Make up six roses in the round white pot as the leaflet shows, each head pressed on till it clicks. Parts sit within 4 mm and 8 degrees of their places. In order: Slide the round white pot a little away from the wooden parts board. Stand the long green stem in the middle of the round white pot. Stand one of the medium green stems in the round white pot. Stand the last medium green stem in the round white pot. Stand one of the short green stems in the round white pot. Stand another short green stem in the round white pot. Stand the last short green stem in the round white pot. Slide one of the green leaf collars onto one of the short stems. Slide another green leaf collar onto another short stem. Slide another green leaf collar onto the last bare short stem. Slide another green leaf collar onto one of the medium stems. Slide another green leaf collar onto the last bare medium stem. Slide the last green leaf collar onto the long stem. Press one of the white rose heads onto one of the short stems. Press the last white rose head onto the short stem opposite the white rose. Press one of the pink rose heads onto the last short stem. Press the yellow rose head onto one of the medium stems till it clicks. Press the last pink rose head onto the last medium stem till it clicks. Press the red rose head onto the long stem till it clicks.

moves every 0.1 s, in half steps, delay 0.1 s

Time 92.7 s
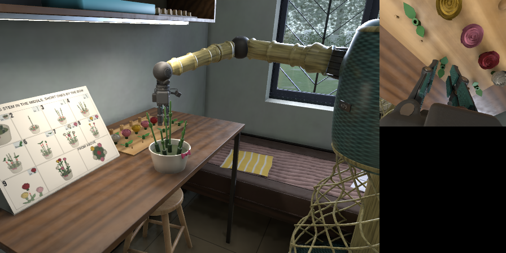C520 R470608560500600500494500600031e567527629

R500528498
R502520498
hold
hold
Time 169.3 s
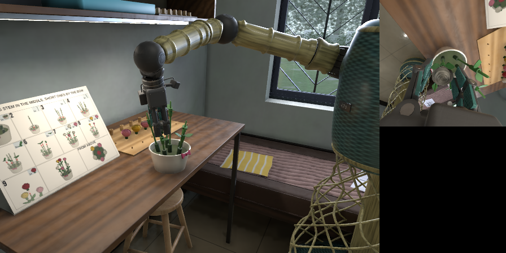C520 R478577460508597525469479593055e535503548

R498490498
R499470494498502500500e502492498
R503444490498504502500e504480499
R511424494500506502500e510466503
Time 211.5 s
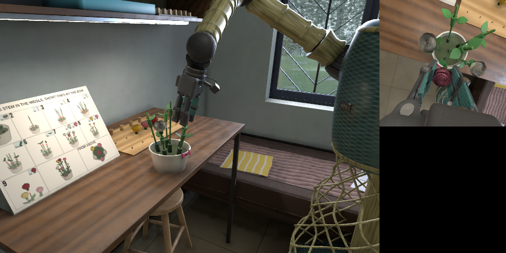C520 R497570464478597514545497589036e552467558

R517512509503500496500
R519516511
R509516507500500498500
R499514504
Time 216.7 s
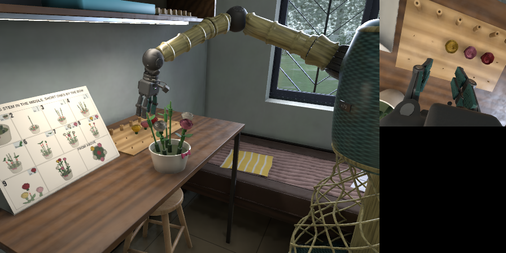C520 R452591541482598511546499589055e555492601

R440548548e479546491
R454542534500500502500
R470532522
R484520510
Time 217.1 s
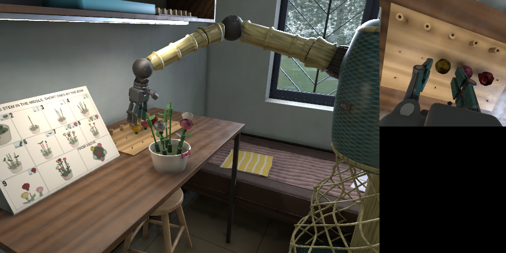C520 R439602552482598510546500589055e550504599

hold
hold
hold
hold
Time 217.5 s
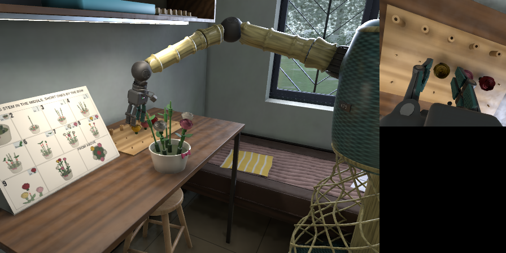C520 R439603552481598510546500589055e549504599

hold
hold
R500498498
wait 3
R500512500
R500526500
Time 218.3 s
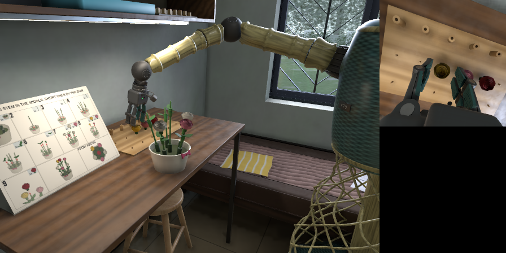C520 R439603552481598510546500589055e549504599

R500538500
R500538500e494524499
R502534498
R502526498
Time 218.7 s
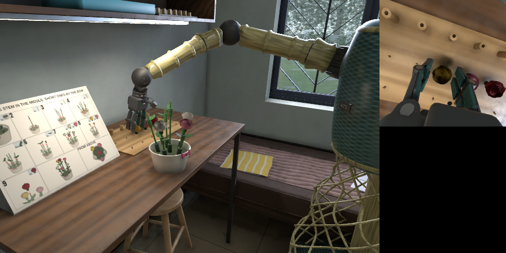C520 R439611552481598510546500589055e548508598

R500512498
hold
hold
R502498500500500500460
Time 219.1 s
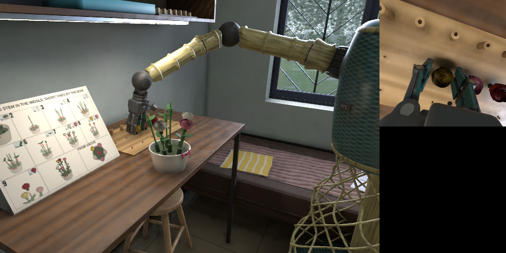C520 R439614552481598510546500589055e548510598

R502500500500500500460
R502500498500500500460
R500500498500500500490
R500496498500500500490
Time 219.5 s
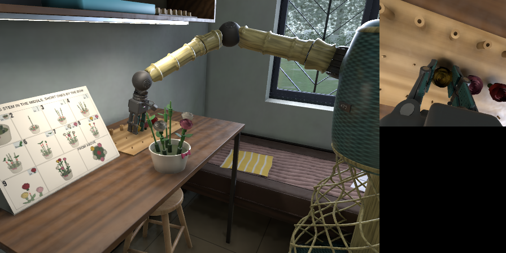C520 R439614552481598510546500589036e548509598

R500482500500500500490
R500462498
R505444491500500498500e508474503
R509436479e508472501
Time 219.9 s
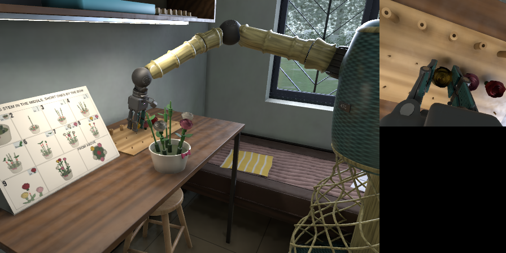C520 R439607551481598509546500589036e549506598

R520434459501500496500e505466493
R529432440501500494500e504458484
R539436427501500492500e501458478
R542438421499500492500e500460474
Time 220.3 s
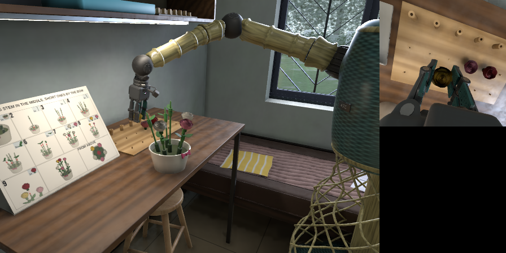C520 R444595542484598510546499589036e550500597

R544446422499502492500e498464471
R547446418500502490500e499466469
R545446418500500490500e495468465
R545446416500500488500e496470463
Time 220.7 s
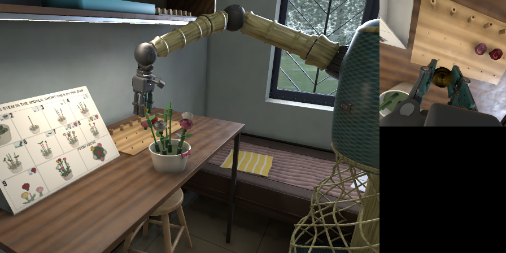C520 R453583525490599509546496589036e550491592

R543446416500500488500e494472459
R537448417500500488500e493476454
R531448414500500490500e490476446
R524448411500500490500e491478442
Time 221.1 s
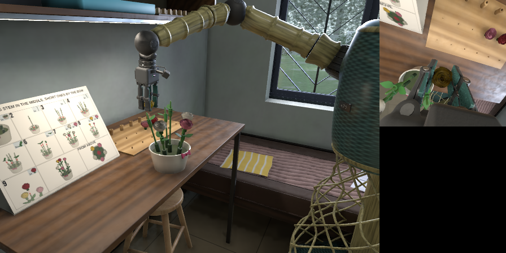C520 R462571508498600509546493589036e549485583

R512450409499500492500e484486431
R500456409499500492500e483492425
R485466413499500494500e480502418
R477480424501500496500e480512422
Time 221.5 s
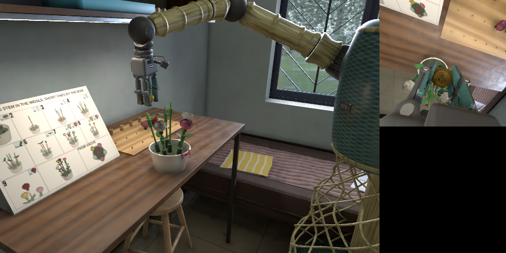C520 R463560486505600509545490589036e545482564

R482500447500500498500
R488510470
R494508489
R498504498500500500500
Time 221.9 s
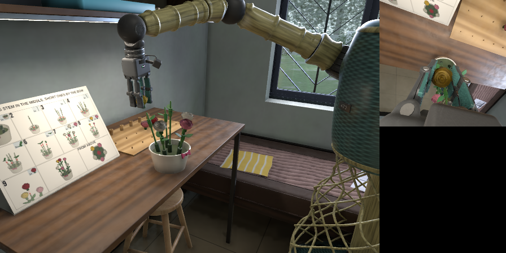C520 R460561478506599509545489589036e543484556

hold
hold
hold
hold
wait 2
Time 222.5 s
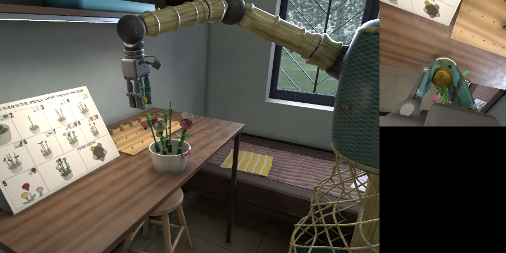C520 R460561478506599509545489589036e542485555

hold
R510504502
R516510502
R514512502
R508512501
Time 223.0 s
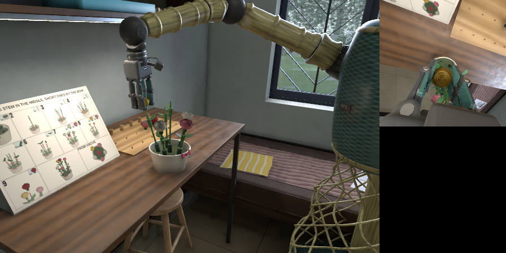C520 R462563478506599509545489589036e543484556

R504514499
R504512499
hold
hold
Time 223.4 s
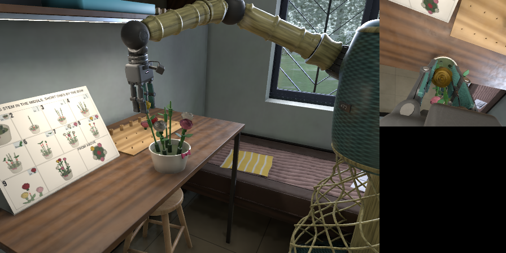C520 R463566478506599509545489589036e543485557

R500500500
hold
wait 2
R502506498
R504512499
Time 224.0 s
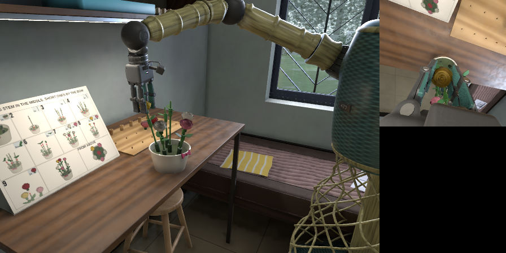C520 R463566478506599509545489589036e543485557

R504514499
R504512501
R504514501e495510505
R504518501
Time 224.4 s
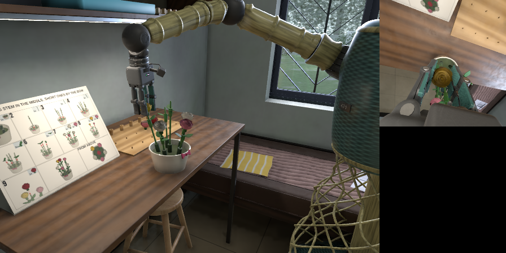C520 R463567478506599509545489589036e542485557

hold
hold
R500508498
R498500500
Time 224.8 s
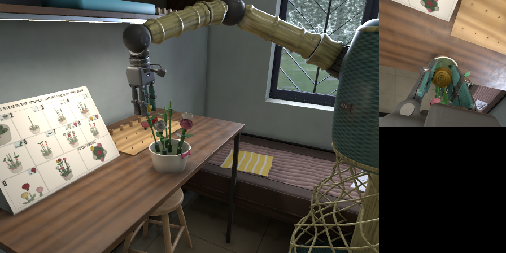C520 R464568478506599509545490589036e542486558

R498498500
hold
hold
hold
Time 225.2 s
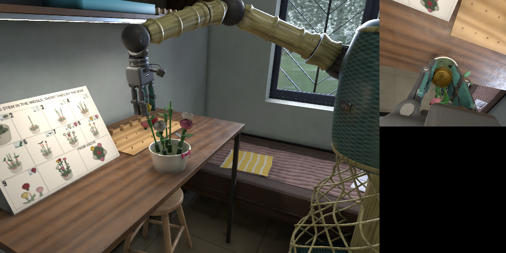C520 R463568478506599509545489589036e542486558

R500498500500500500519
hold
hold
hold
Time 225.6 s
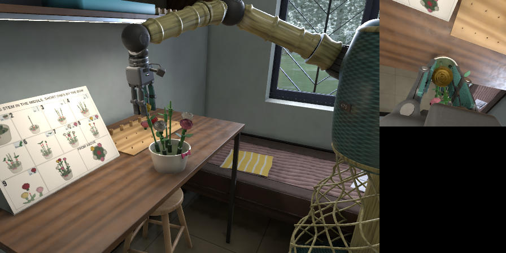C520 R463567478506599509545489589048e542486558

R500496498
R496480499
R492458501
R495436505500500502500e510478503
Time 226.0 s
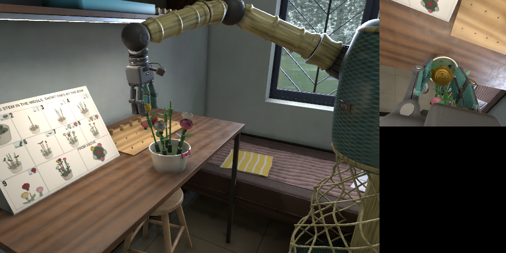C520 R463564479506599509545489589055e543484557

R504426513e516472517
R522432530500500502500e523464538
R539452546500500502500
R549480566500500502500
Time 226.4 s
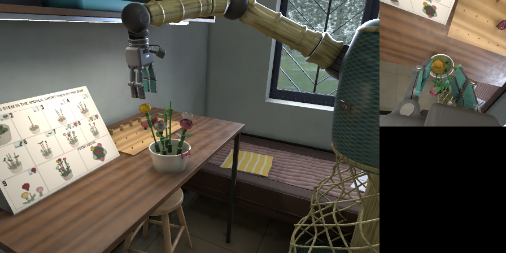C520 R464552482505599509545490589055e546479561

R552506583500500502500e536482595
R543530591500500502500e535500602
R532544594497500504500e530512596
R516556592e525520585
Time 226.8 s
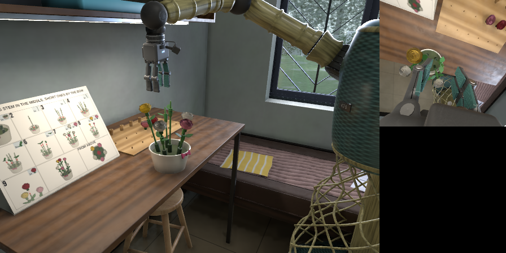C520 R474552498502600508545492589055e553474580

R504560592499500504500e521526574
R492562590499500504500e516530565
R483562586499500504500e513536559
R475562585499500504500e511536550
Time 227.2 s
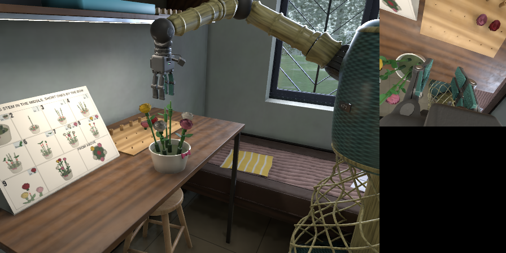C520 R475564518499600507545494589055e558479597

R469564584499500506500e509538546
R463560583499500506500e508538540
R459558581499500506500e505540533
R454558578e502540527
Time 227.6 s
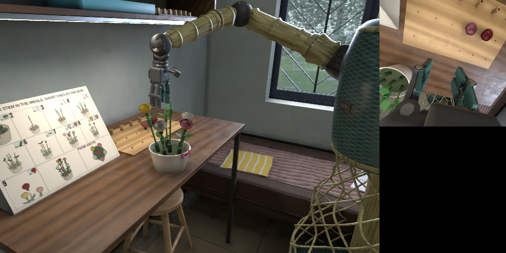C520 R468580539495600506545497589055e560490609

R450556577499502504500e497540520
R448556577499502504500e494540513
R446556575499500504500e491542509
R445554567499500504500e488542502
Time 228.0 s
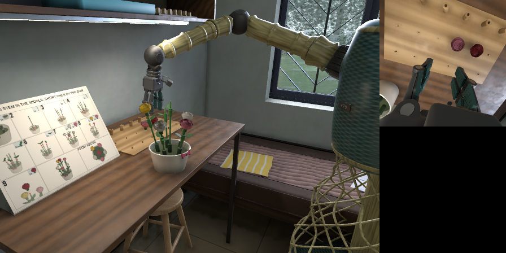C520 R458590554493600505546498589055e559497611

R451550557499500504500e486538498
R464540539e488532496
R479528521501500504500
R491514507
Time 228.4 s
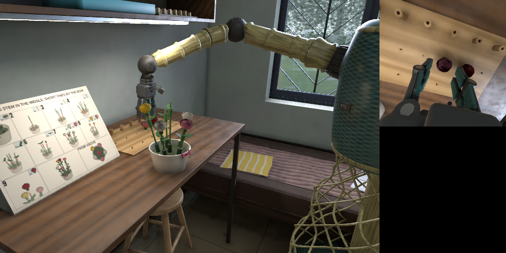C520 R447602567492600505546500589055e556506611

hold
R500498498
hold
hold
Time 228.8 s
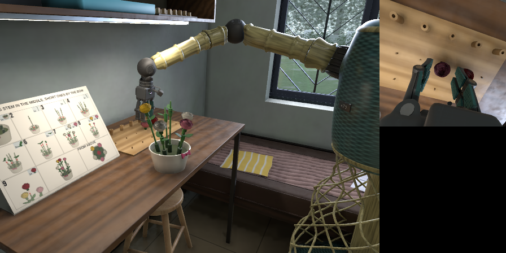C520 R447603568490599505546500589055e556506611

hold
R501498496
hold
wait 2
R502512498
